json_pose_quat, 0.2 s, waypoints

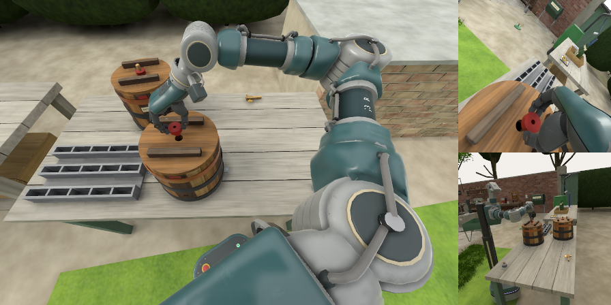R 458 -68 273, 1 0 -100, 34 94 0, 31, tips 15 23 124, 24 68 125, 6 69 125, -10 43 56, -22 42 51. Base. Head -31 58. Camera 112 -40 630, 45 -28 -85, -52 -85 0
{"arm": {"position": [0.458, -0.068, 0.273], "rotation": [0.003, 0.175, 0.985, -0.001], "gripper": 0.031, "thumb": [0.015, 0.023, 0.124], "index": [0.024, 0.068, 0.125], "middle": [0.006, 0.069, 0.125], "ring": [-0.010, 0.043, 0.056], "little": [-0.022, 0.042, 0.051]}, "base": [0.000, 0.000, 0.000], "head": [-0.548, 1.008]}

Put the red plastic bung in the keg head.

{"arm": {"position": [0.456, -0.067, 0.260], "gripper": 0.015, "thumb": [0.017, 0.037, 0.121], "index": [0.023, 0.060, 0.123], "middle": [0.006, 0.062, 0.123], "little": [-0.021, 0.041, 0.052]}}
